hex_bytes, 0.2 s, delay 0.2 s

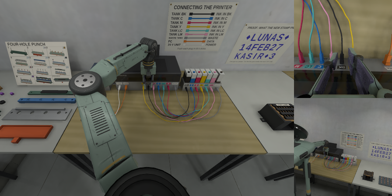R 7 479 597, 0 100 0, -100 0 -2, 27. Base. Head 0 45. Camera 570, 0 71 71, 100 0 0

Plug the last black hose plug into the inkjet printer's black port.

A6F97976C7F980377E4E9800800800800800
